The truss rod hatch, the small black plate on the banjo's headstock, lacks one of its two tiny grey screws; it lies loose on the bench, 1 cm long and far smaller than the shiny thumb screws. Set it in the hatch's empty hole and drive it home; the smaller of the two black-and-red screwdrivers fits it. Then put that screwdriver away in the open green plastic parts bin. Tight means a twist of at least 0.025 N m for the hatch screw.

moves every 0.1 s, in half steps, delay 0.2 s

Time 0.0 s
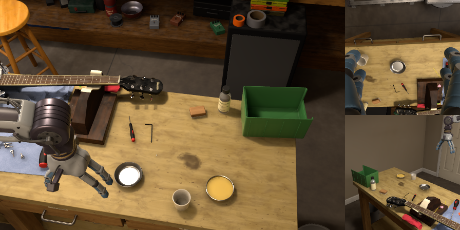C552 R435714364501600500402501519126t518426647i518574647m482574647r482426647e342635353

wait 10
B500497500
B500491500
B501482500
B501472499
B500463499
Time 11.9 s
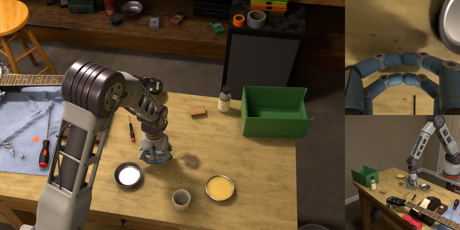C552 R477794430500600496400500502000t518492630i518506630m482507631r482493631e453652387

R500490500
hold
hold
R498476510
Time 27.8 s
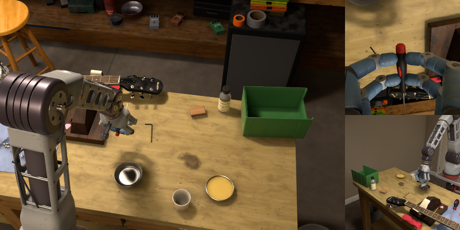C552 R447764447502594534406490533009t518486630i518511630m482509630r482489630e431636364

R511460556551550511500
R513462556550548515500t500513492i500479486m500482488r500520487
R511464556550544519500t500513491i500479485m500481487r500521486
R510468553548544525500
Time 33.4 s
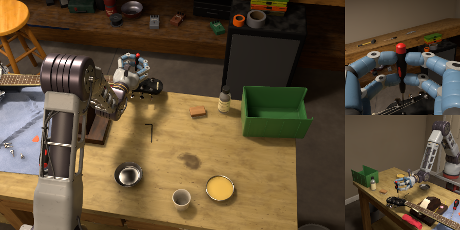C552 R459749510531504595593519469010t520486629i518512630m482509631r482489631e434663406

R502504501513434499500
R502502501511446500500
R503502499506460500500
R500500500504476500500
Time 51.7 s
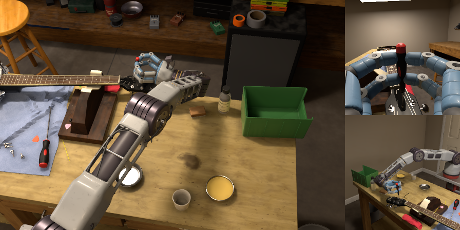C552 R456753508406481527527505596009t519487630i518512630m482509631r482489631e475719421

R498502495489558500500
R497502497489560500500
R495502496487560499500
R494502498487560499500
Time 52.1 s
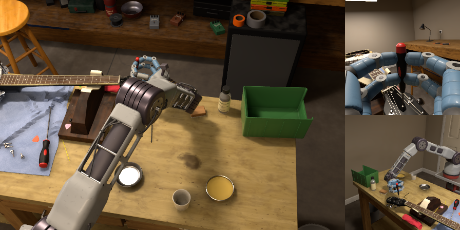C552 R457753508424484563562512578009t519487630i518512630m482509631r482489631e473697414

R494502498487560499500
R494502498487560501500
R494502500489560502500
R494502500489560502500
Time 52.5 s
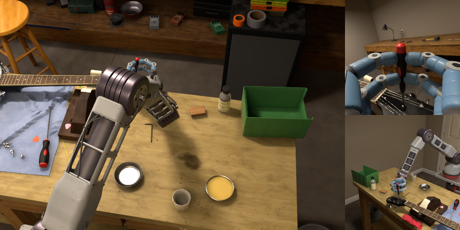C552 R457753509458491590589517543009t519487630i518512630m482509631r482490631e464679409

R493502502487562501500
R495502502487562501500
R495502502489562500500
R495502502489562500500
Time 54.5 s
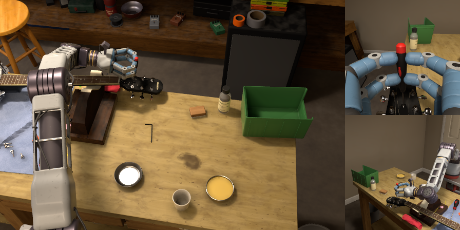C552 R458754507598519496495500400009t519487630i518512630m482509631r482490631e409696428

R501490496511450498500
R503496497513436499500
R502498494513428501500
R504500495513426501500
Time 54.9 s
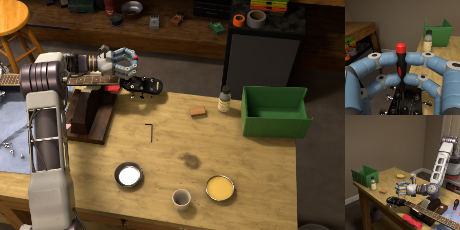C552 R458752508596517523523507403009t519487630i518512630m482509631r482489631e409685422

R504502495513428501500
R504502495513432501500
R505502498513434501500
R507500498513434499500
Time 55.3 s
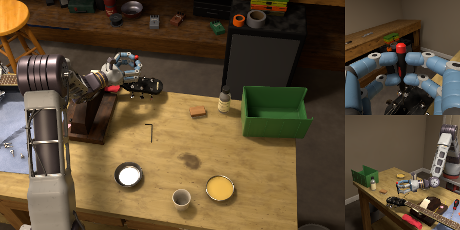C552 R458752509571512570568515428009t519487630i518512630m482509631r482490631e416668411

R506500500513432499500
R504498500513432499500
R506500500513432499500
R507498503515432499500
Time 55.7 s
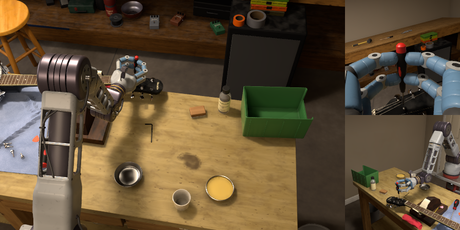C552 R458752509530505595593519470009t519487630i518512630m482509631r482490631e431664407

R507498503515428499500
R507498503515426499500
R509500504517422500500
R509498504517420500500
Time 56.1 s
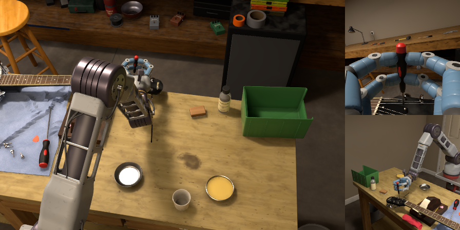C552 R457751509480495598596519520009t519487630i518512630m482509631r482490631e451669407

R509498504518418498500
R509498504518420498500
R509502504515428499500
R505500504513436499500
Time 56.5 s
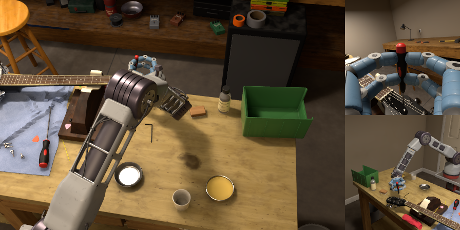C552 R456751509430486570569513571009t519487630i518512630m482509631r482490631e468684410

R503500503513444501500
R503500503510452502500i501473478m501478483r501526478
R502500501506470500500
R500500500504488501500
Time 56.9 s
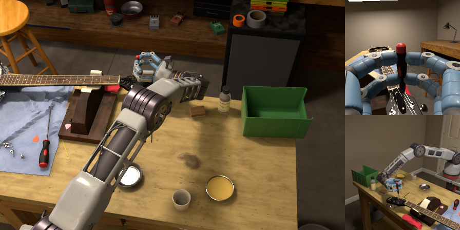C552 R457751508408483535535507594009t519487630i518512630m482509631r482490631e475709418

hold
hold
hold
hold
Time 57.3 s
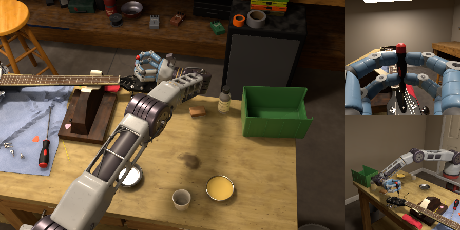C552 R457751508404481521521504598009t519487630i518512630m482509631r482490631e475720421

R497506501t499516489i501473478m501478483r501526478
R497512501i501473478m501478483r501526478
R497512501i501473478m501478483r501526478
R498508499500502500500i501474478m501477483r501525478
R498506499498512499500i501474478m501477483r501525478
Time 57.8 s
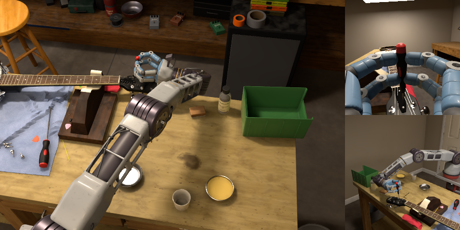C552 R456752508404481522521504598009t518487630i518512630m482509631r482490631e475721421

R500504500496524500500i501474478m501477483r501525479
R499502497491540501500i501473478m501478483r501525478
R497502497489552500500i501473478m501477483r501525479
R498498495488558498500
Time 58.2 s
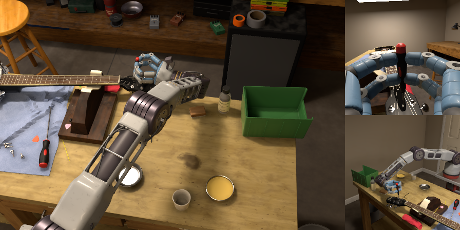C552 R456754508407481530530506595009t518487630i518512630m482509631r482490631e475715420

R498502495487560499500
R496498494487560499500
R495500496487560499500
R495500496487560499500
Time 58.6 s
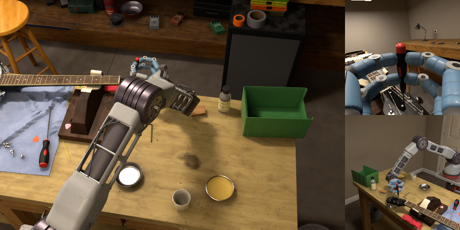C552 R456754509427484567566512574009t518487630i518512630m482509631r482490631e471692413

R494502498487560501500
R494500500487560501500
R494500500487560501500
R494498500489560502500
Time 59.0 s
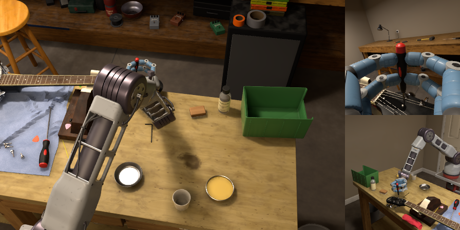C552 R457754509464491593591517537009t518487630i518511630m482509631r482490631e460676409

R495498502489562502500
R495500502489562500500
R495498502489562500500
R494498504489562502500
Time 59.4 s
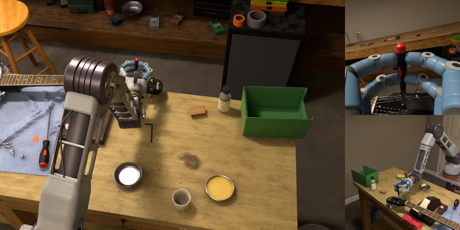C552 R458754509507500600598519493009t518487630i518511630m482509631r482490631e444668408

R493496506490564503500
R493498506489564500500
R493498506489562500500
R493498506491562501500
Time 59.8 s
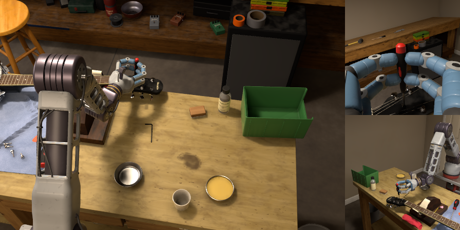C552 R458754509549508587585518450009t518487630i518512630m482509631r482490631e426666409

R493498506491562501500
R493498508489562500500
R495498509489564500500
R495500509489564500500
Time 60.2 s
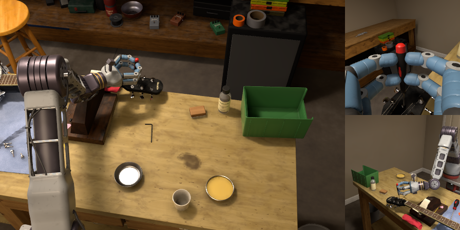C552 R458754508578514560559513420009t518487630i518511630m482509631r482490631e414672414

R497498507491560501500
R497500507494550500500
R499500504496538500500
R499496502498522499500
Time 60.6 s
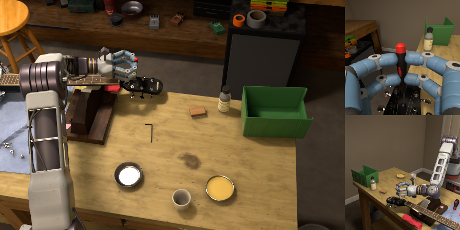C552 R458754508597519514513504401009t518487630i518511630m482509631r482490631e409687423

R502488501
R502488501503486499500
R503490499505468498500
R501492496510450497500
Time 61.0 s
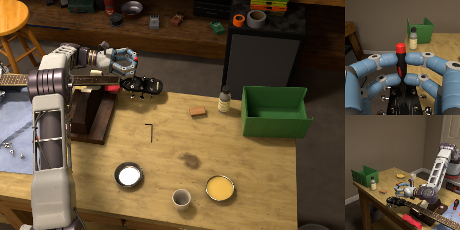C552 R458754507598519495495502400009t518487630i518511630m482509631r482490631e409697428

R503498497513436499500
R503498493515428501500
R504502495513426501500
R504500495513428501500
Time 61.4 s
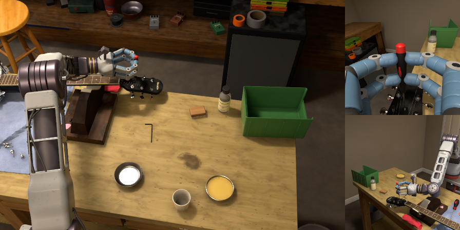C552 R458752508596516523522506403009t518487630i518511630m482509631r482490631e410680419

R504502495513432501500
R506502496511432500500
R504502500511432500500
R506500500513434499500
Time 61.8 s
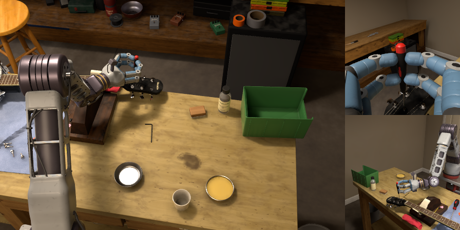C552 R458752509566511574572516433009t518487630i518511630m482509631r482490631e419666410

R506498500513434499500
R506498500513432499500
R506498502515430499500
R507500503515428499500
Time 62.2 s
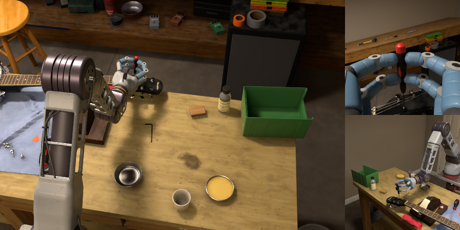C552 R458752509530505595593519470009t518487630i518511630m482509631r482490631e436664407

R509498504515426499500
R509498504517422500500
R509498504517420500500
R509498504518420498500
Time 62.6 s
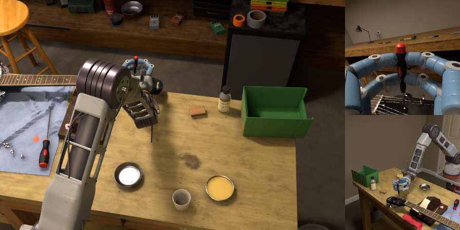C552 R457751509473494596594519527009t518487630i518511630m482509631r482490631e456672407

R509500504518422498500
R509502505515428499500
R507500505513434499500
R503498503511444500500
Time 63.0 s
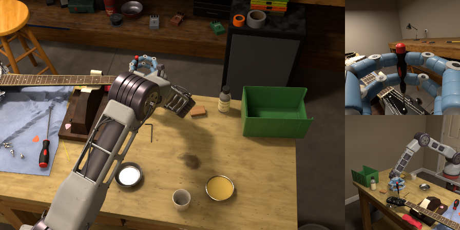C552 R456751508426485565564512576009t518487630i518511630m482509631r482490631e471690412

R501500503510454502500
R501500503508470501500
R500502500504486501500
hold
